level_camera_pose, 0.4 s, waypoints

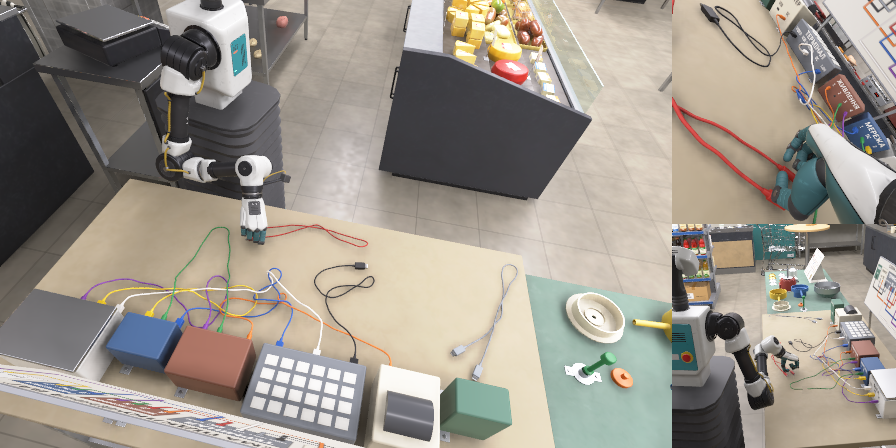R -183 903 714, -12 99 -3, 25 0 -97, 6, tips 17 32 106, 18 63 108, 7 43 74, -10 40 66, -22 39 60. Base. Camera 910, 5 75 66, 100 -7 0
R454726428488599497525500403006t500500500i500500500m500500500r500500500l500500500 B500500500

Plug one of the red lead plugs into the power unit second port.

R455729429488599497525500403007
